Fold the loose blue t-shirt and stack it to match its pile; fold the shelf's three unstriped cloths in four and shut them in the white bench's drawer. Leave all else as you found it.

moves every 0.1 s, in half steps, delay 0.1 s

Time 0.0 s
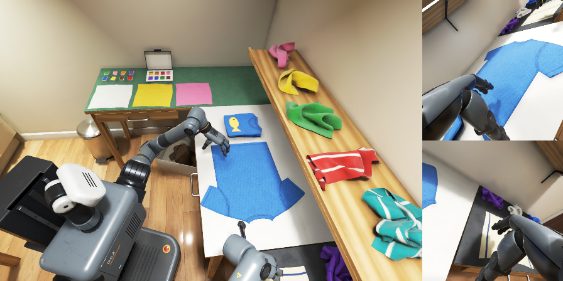C551 R548708279500600500597500475096t517487622i529606624m506607625r482607621e471664213 L510707407500600500403500524096t517513622i529394623m506393625r482393621e424721414

hold
E490490
E466466
E433432
E402401
E382380
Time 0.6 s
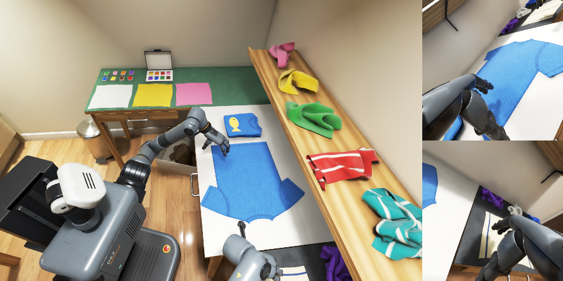C551 R548708279500600500597500475096t517487622i529606624m506607625r482607621e471664213 L510707408500600500403500524096t517513622i529394623m506393625r482393621e424721414

E377375
E390388
E417416
E452451
hold
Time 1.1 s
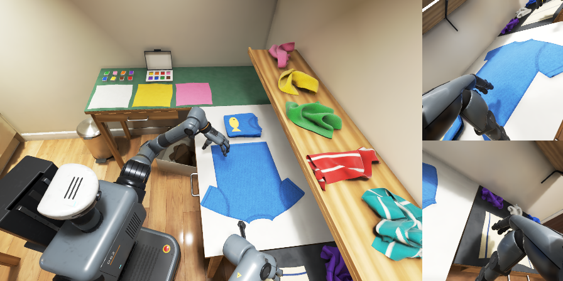C551 R548708279500600500597500475096t517487622i529606624m506607625r482607621e471664213 L510707408500600500403500524096t517513622i529394623m506393625r482393621e424721414

hold
hold
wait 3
E497501
E481502
E455506
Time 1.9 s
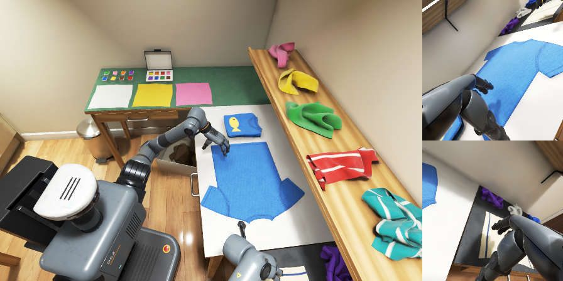C551 R548708279500600500597500475096t517487622i529606624m506607625r482607621e471664213 L510707408500600500403500524096t517513622i529394623m506393625r482393621e424721414

E423510
E393513
E369516
E353518
E347519
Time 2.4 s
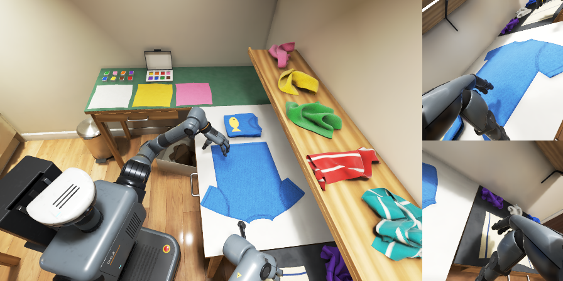C551 R548708279500600500597500475096t517487622i529606624m506607625r482607621e471664213 L510707408500600500403500524096t517513622i529394623m506393625r482393621e424721414

E351519
E364517
E386514
E415511
E449507
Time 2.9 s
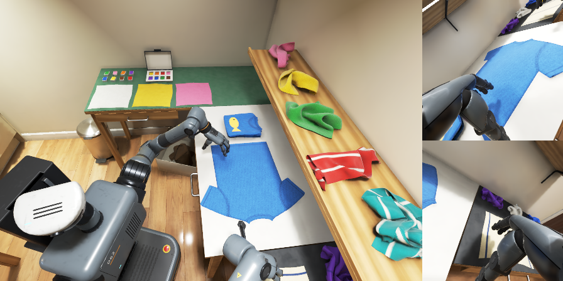C551 R548708279500600500597500475096t517487622i529606624m506607625r482607621e471664213 L510707408500600500403500524096t517513622i529394623m506393625r482393621e424721414

hold
hold
hold
hold
hold
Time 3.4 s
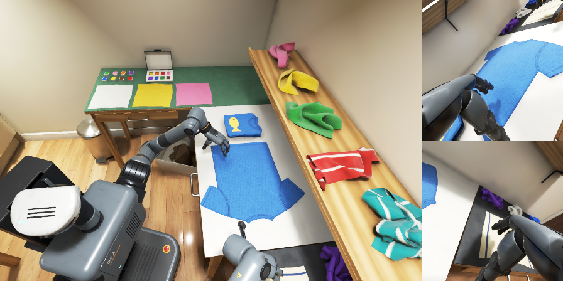C551 R548708279500600500597500475096t517487622i529606624m506607625r482607621e471664213 L510707408500600500403500524096t517513622i529394623m506393625r482393621e424721414

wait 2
E510499
E530498
E556497
E584496
E610495
E632495
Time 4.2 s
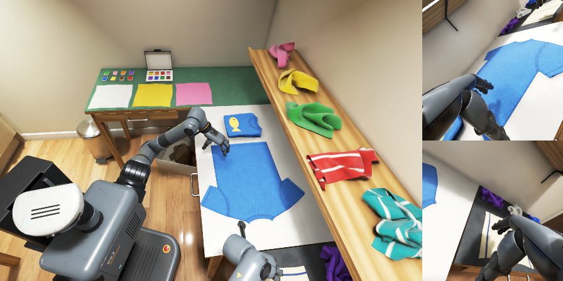C551 R548708279500600500597500475096t517487622i529606624m506607625r482607621e471664213 L510707408500600500403500524096t517513622i529394623m506393625r482393621e424721414

E650494
E661493
E668493
E668493
E663493
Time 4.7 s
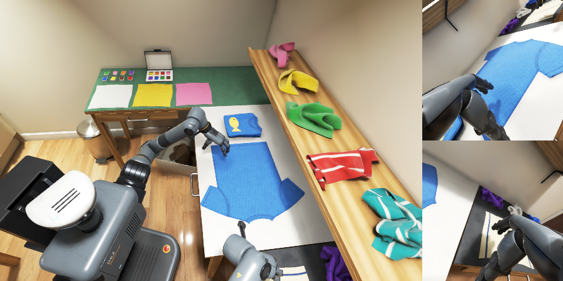C551 R548708279500600500597500475096t517487622i529606624m506607625r482607621e471664213 L510707408500600500403500524096t517513622i529394623m506393625r482393621e424721414

E650493
E633494
E610495
E584496
E555498
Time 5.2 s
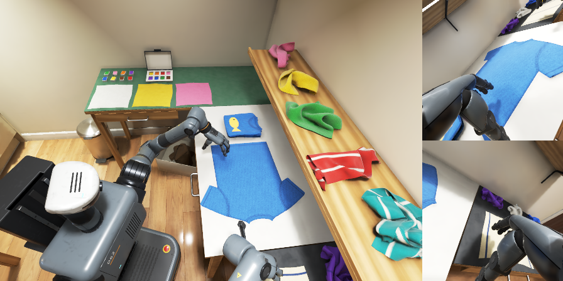C551 R548708279500600500597500475096t517487622i529606624m506607625r482607621e471664213 L510707408500600500403500524096t517513622i529394623m506393625r482393621e424721414

hold
hold
hold
hold
hold
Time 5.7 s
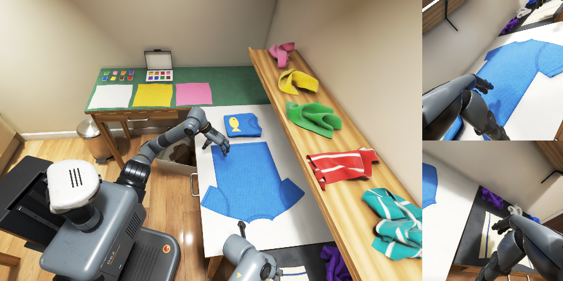C551 R548708279500600500597500475096t517487622i529606624m506607625r482607621e471664213 L510707408500600500403500524096t517513622i529394623m506393625r482393621e424721414

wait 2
R500498500 L500498500
R500492500e500492500 L500490500e500492500
R500482500e500482500 L500482500e500482500
R500472500e500472500 L500472500e498472499
R498464499e500464500 L498464499e498464499
R498456499e500458500 L498456499e500458500
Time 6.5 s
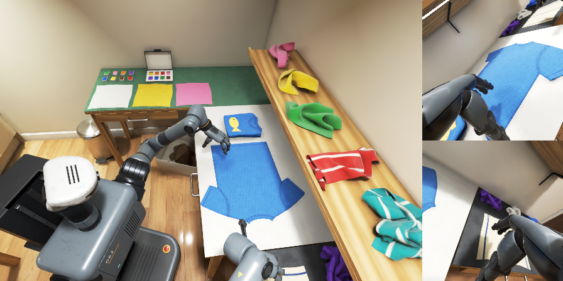C551 R548702279500600500597500475096t517487622i529606624m506607625r482607621e471658213 L510701408500600500403500524096t517513622i529394623m506393625r482393621e424715415

R500450500e500454500 L500450500e503454502
R500444500e499452502 L500446500e507452504
R500454500e500456500 L500456500e502458501
R500460500e500460500 L500460500e500460500
R500462500e500460500 L500460500e498460499
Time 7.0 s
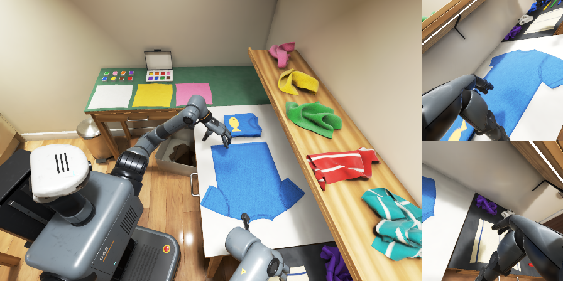C551 R548689279500600500597500475096t517487622i529606624m506607625r482607621e471646213 L510688408500600500403500524096t517513622i529394623m506393625r482393621e425703415

R500460500e500458500 L500460500e498458499
R500460500e500458500 L498458499e498458499
R500456500e500456500 L498456499e500456500
R498456499e500458500 L500456500e500456500
R498456499e500456500 L500456500e500456500
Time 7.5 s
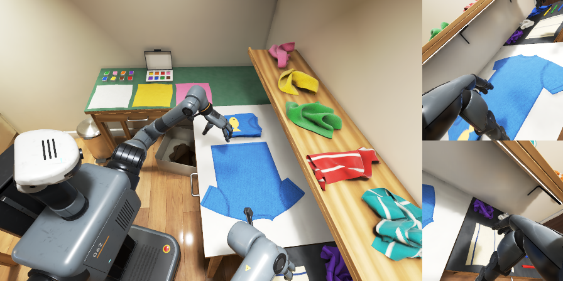C551 R548677279500600500597500475096t517487622i529606624m506607625r482607621e471634213 L510676408500600500403500524096t517513622i529394623m506393625r482393621e424691415

R500456500e500456500 L500456500e500456500
R500456500e500456500 L500456500e500458500
R500456500e500458500 L500458500e500458500
R501458498e500458500 L500458500e500458500
R500460500e500458500 L500460500e500458500
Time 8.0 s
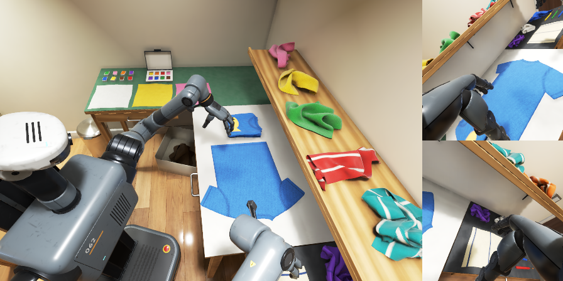C551 R548665279500600500597500475096t517487622i529606624m506607625r482607621e471622213 L510664408500600500403500524096t517513622i529394623m506393625r482393621e425679415

R500458500e500458500 L498458499e500458500
R500460500e500460500 L498460499e498460499
R500458500e500460500 L500458500e500458500
R498458499e500458500 L500458500e500458500
R498458499e500458500 L500458500e500458500
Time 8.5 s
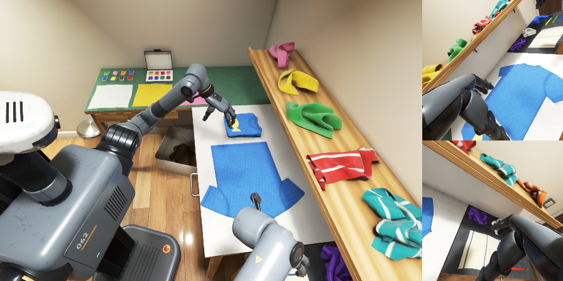C551 R548653279500600500597500475096t517487622i529606623m506607625r482607621e471610213 L510653408500600500403500524096t517513622i529394623m506393625r482393621e424667415

R500460500e500460500 L500460500e498460499
R500468500e500462500 L500466500e495462497
R500478500e500470500 L500478500e493472496
R500486500e500484500 L500488500e497484498
L500494500
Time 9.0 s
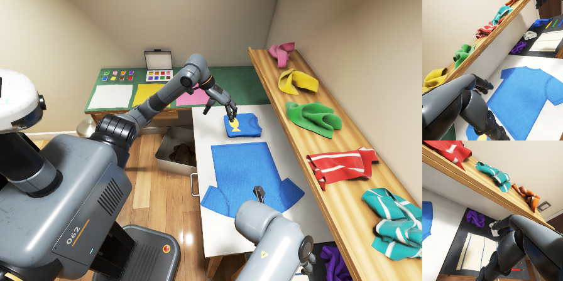C551 R548646279500600500597500475096t517487622i529606623m506607625r482607621e471601213 L510645408500600500403500524096t517513622i529394623m506393625r482393621e423659414

hold
hold
hold
hold
E500512
E500538
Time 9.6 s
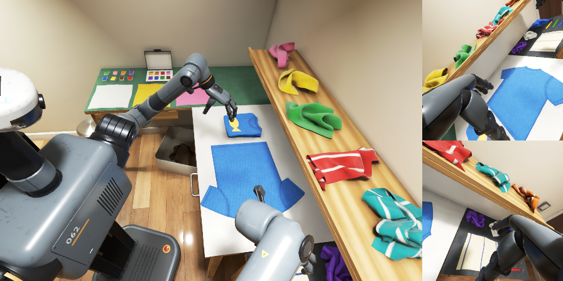C551 R548645279500600500597500475096t517487622i529606623m506607625r482607621e471601213 L510645408500600500403500524096t517513622i529394623m506393625r482393621e424659414

E500567
E500586
E500583
E500558
hold
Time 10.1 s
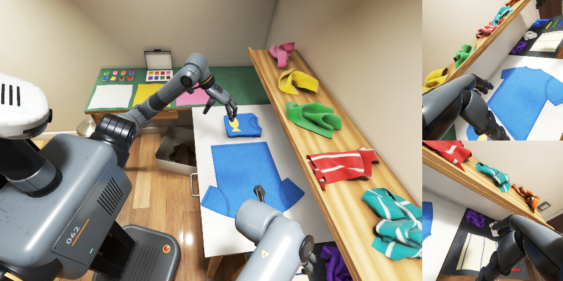C551 R548645279500600500597500475096t517487622i529606623m506607625r482607621e471601213 L510645408500600500403500524096t517513622i529394623m506393625r482393621e424659414

hold
hold
hold
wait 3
R499502502502500501500
R498506511507500500500
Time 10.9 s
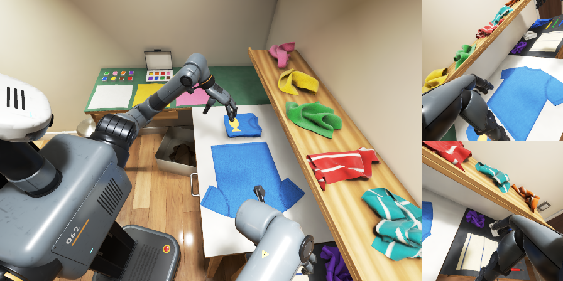C551 R548646279499600500597501475096t517487622i529606623m506607625r482607621e471602213 L510645408500600500403500524096t517513622i529394623m506393625r482393621e424659414

R497516521516502500500
R493524535524502502500
R491530548532504505500
R485534561543506506500
R479534571553508508500e501548491
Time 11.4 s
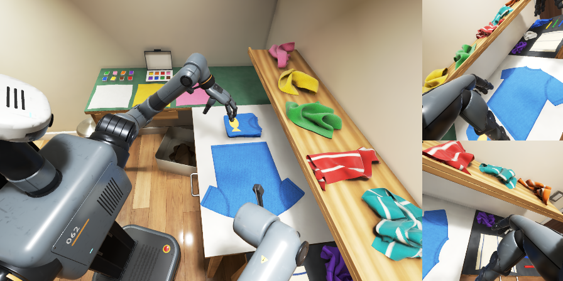C551 R546652291497596526596511474096t517487622i529606623m506607625r482607621e472610212 L510645408500600500403500524096t517513622i529394623m506393625r482393621e424659415

R476530576561512510500e494554487
R472522583570516515500e492568490
R470512587578520520500e487578490
R470496582588526528500e482582492
R474480573594532537500e475592495
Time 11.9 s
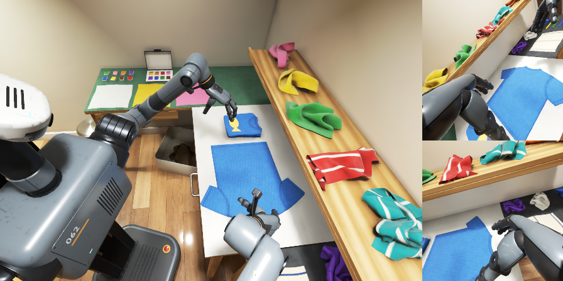C551 R538656316493556582586546477096t517487622i529606623m506607625r482607621e469628210 L510645408500600500403500524096t517513622i529394623m506393625r482393621e424659414

R479462555599536541500e468594495
R484450535606538548500e458598496
R489438515612536554500e450600503
R487426495617532557500e441602510
R484416472621528559500e433602516
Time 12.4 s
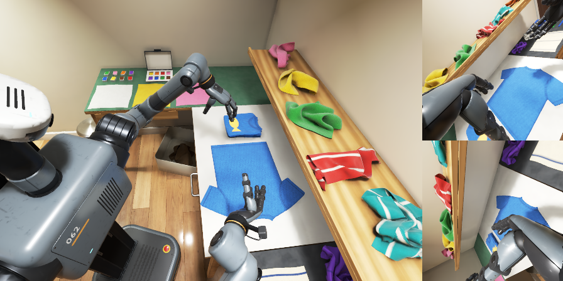C551 R535637325521463590550584523096t517487622i529606623m506607625r482607621e458654210 L510645408500600500403500524096t517513622i529394623m506393625r482393621e424659414

R484414444622526560500e425600526 L498500499
R491426412626528562500e415596534
R502450378628530563500e407592540
R508484352625532564500e400584548
R508526336622534565500e395576557
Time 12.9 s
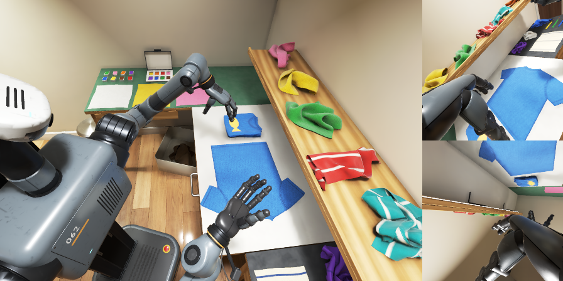C551 R536621294574433503526532591096t517487622i529606623m506607625r482607621e435677217 L510645407500600500403500524096t517513622i529394623m506393625r482393621e423659414

R497560331620536564500e392566562
R482592337617538562500e394552563
R465618350611540560500e396538562
R446634366606542557500e398526563
R427638390598542555500e405516563
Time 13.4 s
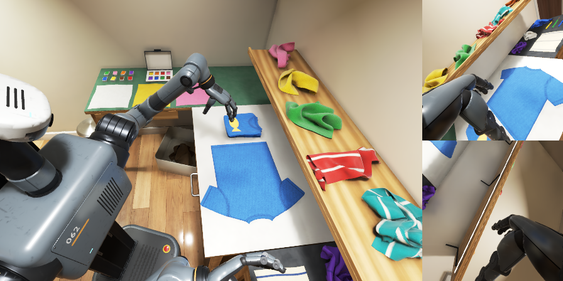C551 R530650250579520442561462570096t517487622i529606623m506607625r482607621e407690231 L510645407500600500403500524096t517513622i529394623m506393625r482393621e424659414

R414638413592542552500e412508560
R405628437583542548500e420500557
R398616457575540546500e428494555
R398600473566536541500e436490550
R402582485557534538500e446488545
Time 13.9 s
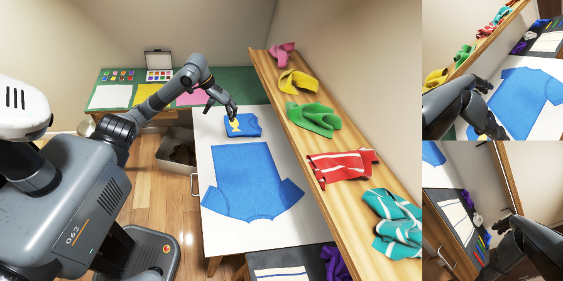C551 R503686234535586464594467510096t517487622i529606623m506607625r482607621e384689245 L510645407500600500403500524096t517513622i529394623m506393625r482393621e424659414

R409566493550530534500e453486540
R418552501543526530500e461486535
R430540505534522525500e469486528
R443530506527518521500e476488521
R459520504519514516500
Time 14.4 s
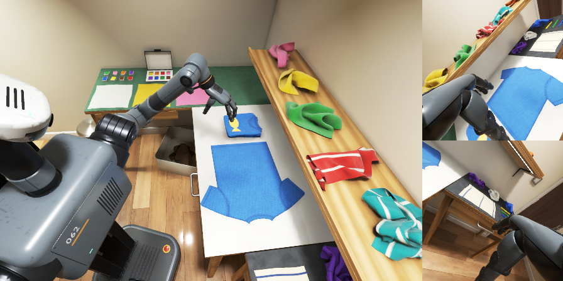C551 R481700235505600495598494480096t517487622i529606623m506607625r482607621e373685254 L510645408500600500403500524096t517513622i529394623m506393625r482393621e423659414

R473510503512508512500
R487504502506504506500
R497502501
hold
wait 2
L503502499
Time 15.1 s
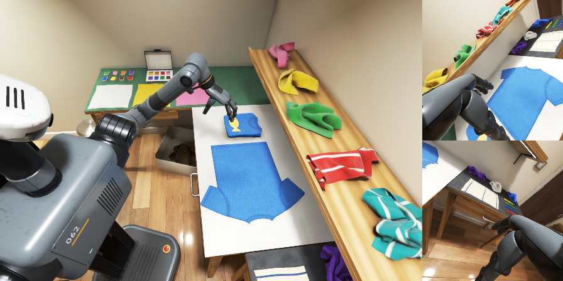C551 R477702236500600500597500475096t517487622i529606623m506607625r482607621e372684256 L510645407500600500403500524096t517513622i529394623m506393625r482393621e423659414

L504512498499498502500
L509524493500496504500e503510495
L513538489499494506500e505514491
R500500500 L519550483499492509500e505518487
L520564477501490510500e503522483
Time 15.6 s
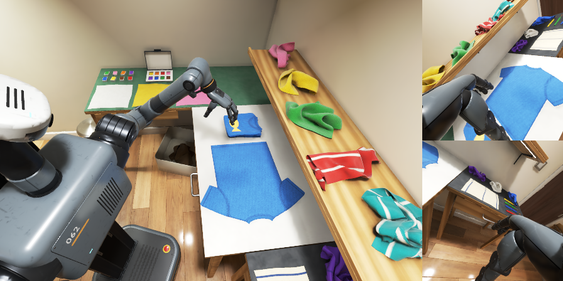C551 R477702236500600500597500476096t517487622i529606623m506607625r482607621e372685256 L512651406496600499402497520096t517513622i529394623m506393625r482393621e424662413

L523574469501490510500e502526480
L522580459501490510500e504528477
L520586449501492510500e505532473
L519588437502494508500e505534468
L516590426504494509500e504534465
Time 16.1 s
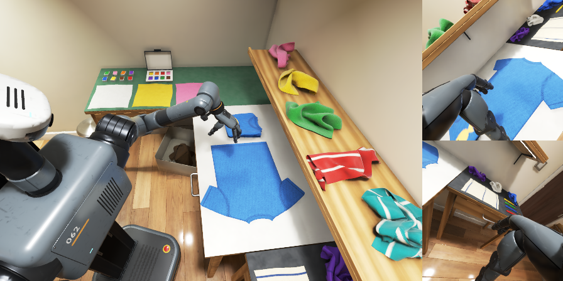C551 R477702236500600500597500476096t517487622i529606623m506607625r482607621e372685256 L518673395486599499402486512096t517513622i529394623m506393625r482393621e426670406

L512586412505496507500e503534463
L506582402505498503500e503534460
L500572393504502500500e500534461
L494562383502504497500e501532459
L489550380501506494500e499528458
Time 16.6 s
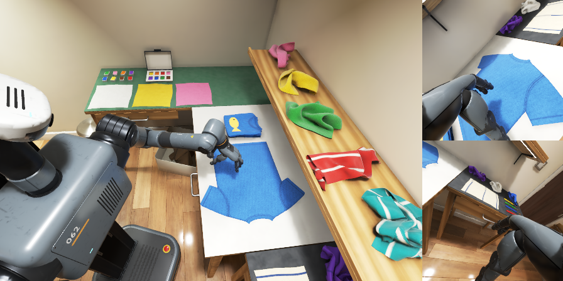C551 R477702236500600500597500475096t517487622i529606623m506607625r482607621e372685256 L520696368481598503402481509096t517513622i529394623m506393625r482393621e427679395

L484538377501508494500e499526458
L478528378501508491500e501522459
L476518382497510489500e497520461
L474508390495510488500
L473500400494510490500
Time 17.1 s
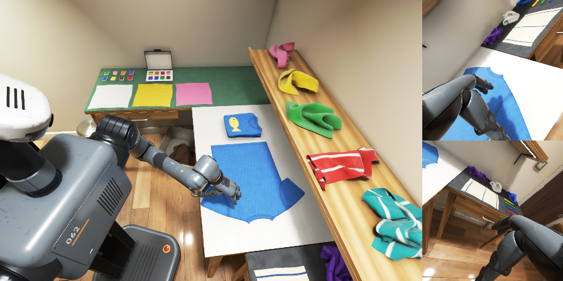C551 R477702236500600500597500475096t517487622i529606623m506607625r482607621e372684256 L516704335490599504402489517096t517513622i529394623m506393625r482393621e427685384

L473494415494508490500
L474492429493508491500
L478492443495506493500
L485492459496504495500
L491496476
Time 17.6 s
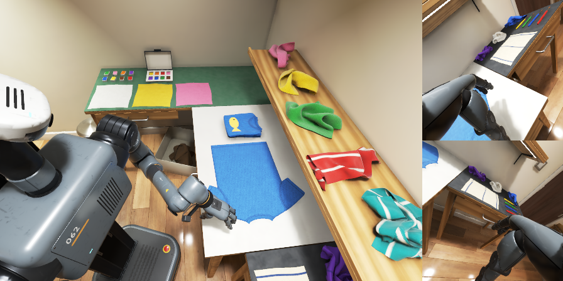C551 R477702236500600500597500476096t517487622i529606623m506607625r482607621e372684256 L510702314499600501403499523096t517513622i529394623m506393625r482393621e427687378

L496498491498502499500
hold
hold
hold
B500500502
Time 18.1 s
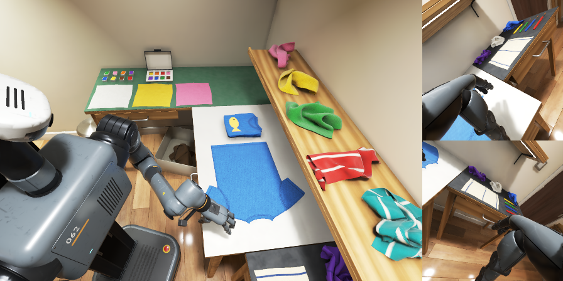C551 R477702236500600500597500476096t517487622i529606623m506607625r482607621e372684256 L509702312500600500403500524096t517513622i529394623m506393625r482393621e427687378

B500500507
B500500514
B501500521
L501500503 B501500527
B501500532
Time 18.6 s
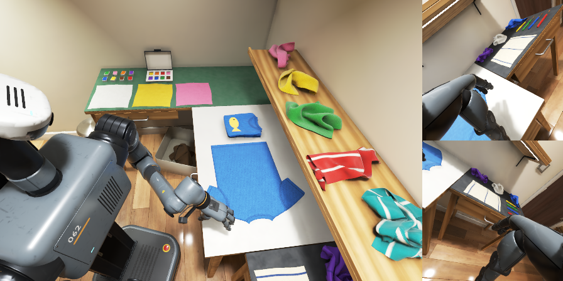C551 R480702239500600500598500480096t517487622i529606623m506607625r482607621e375684254 L509702318500600500402500520096t517513622i529394623m506393625r482393621e423687380

B501500538
B501500542
B501500548
B502500553
R502500501 L499500502 B502500558
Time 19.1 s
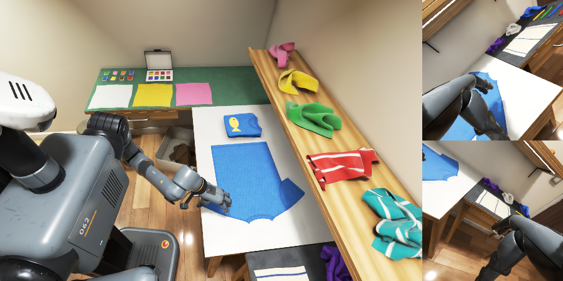C551 R490702253500600500600500496096t517487622i529606623m506607625r482607621e385684251 L506702335500600500400500504096t517513622i529394623m506393625r482393621e411687383

B502500561
B502500566
R498500501500498500500 B502500569
B502500573
L500500500500498500500 B502500576
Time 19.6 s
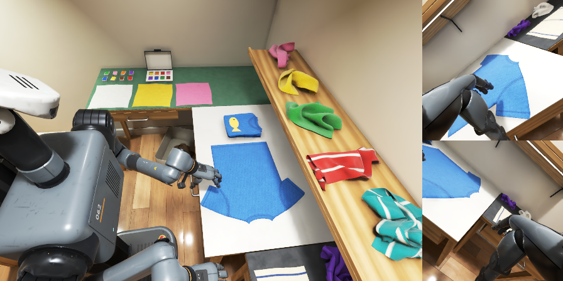C551 R501702277500600500598500522096t517487622i529606623m506607625r482607621e400685249 L496702360500600500402500479096t517513622i529394623m506393625r482393621e391687383

B502500579
B502500581
B503500583
B503500583
B502500585
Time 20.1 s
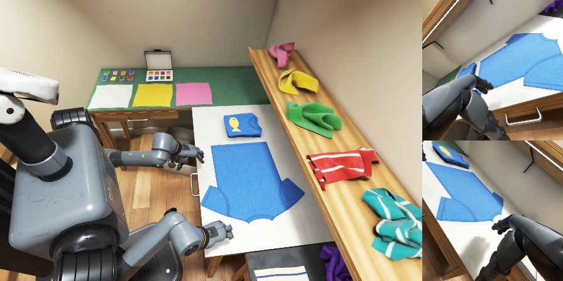C551 R506702309500600500587500550096t517487622i529606623m506607625r482607621e418685251 L476702387500600500413500450096t517513622i529394623m506393625r482393621e369687377

B502500586
L498500500 B503500586
B503500584
B502500583
B502500582
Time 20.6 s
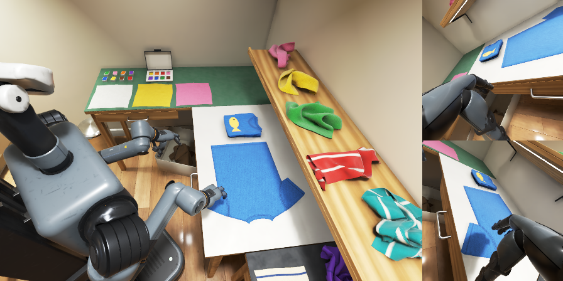C551 R500702343500600500566500575096t517487622i529606623m506607625r482607621e435685260 L446702407500600500434500425096t517513622i529394623m506393625r482393621e349687363

B503500580
B503500578
B502500576
B502500573
B502500568
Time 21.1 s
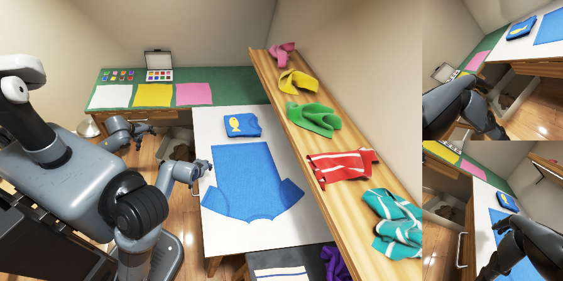C551 R485702371500600500541500591096t517487622i529606623m506607625r482607621e448685272 L415702417500600500459500409096t517513622i529394623m506393625r482393621e335687346

B502500564
B502500560
B502500555
B502500551
L503500499 B501500546
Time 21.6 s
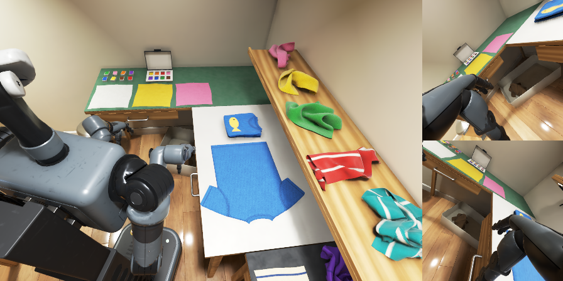C551 R468702389500600500519500598096t517487622i529606623m506607625r482607621e454685284 L389702417500600500481500402096t517513622i529394623m506393625r482393621e328687330

B501500540
R501498498 B501500534
B501500529
B501500524
B501500517
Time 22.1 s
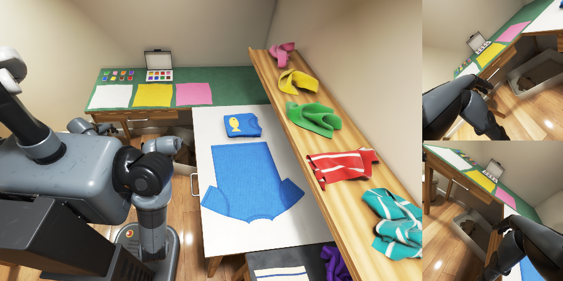C551 R456702398500600500505500600096t517487622i529606623m506607625r482607621e457685291 L375702415500600500495500400096t517513622i529394623m506393625r482393621e326687321

R501500499500502500500 L501498501500502500500 B500500511
B500500505
B505500501
B515500499
L500502503 B527500499
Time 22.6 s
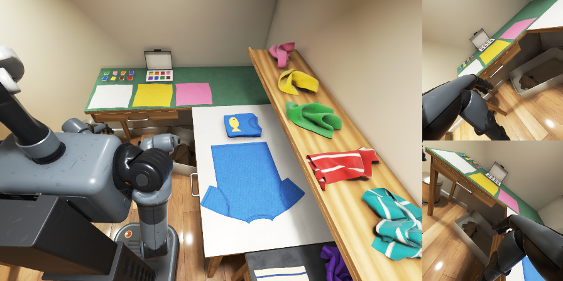C551 R454701400500600500503500600096t517487622i529606623m506607625r482607621e457684295 L372701415500600500497500400096t517513622i529394623m506393625r482393621e326687323

R500504508 B538500500
B549500501
B556500501
L500502503 B561500500
B562500500
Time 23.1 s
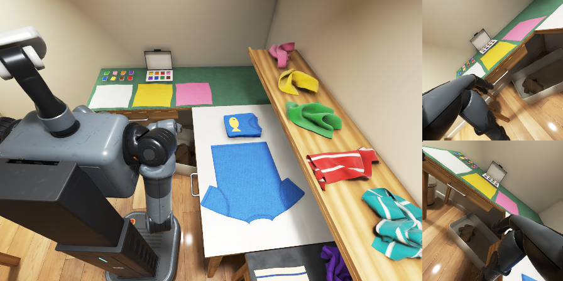C551 R455702426500600500503500600096t517487622i529606623m506607625r482607621e458684322 L373702440500600500497500400096t517513622i529394623m506393625r482393621e326687350

B560500500
B557500500
B551500500
B542500500
B531500499
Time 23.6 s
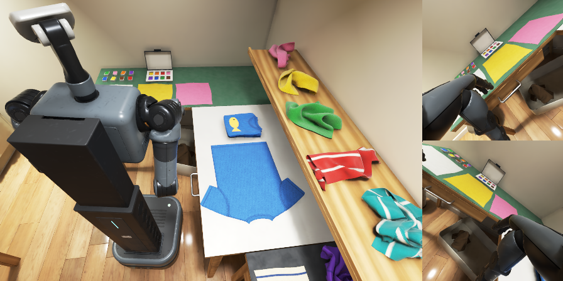C551 R456702457500600500503500600096t517487622i529606623m506607625r482607621e459684352 L374702472500600500497500400096t517513622i529394623m506393625r482393621e327687379

B519500499
hold
B500500495
B500500488
B501500479
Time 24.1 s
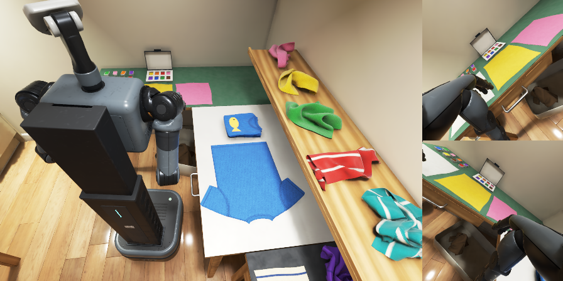C551 R457702463500600500504500600096t517487622i529606623m506607625r482607621e459684356 L375702478500600500496500400096t517513622i529394623m506393625r482393621e328687385

R502502504 L502502504 B502500471
R503502503 B502500464
B503500458
B504500453
B504500447
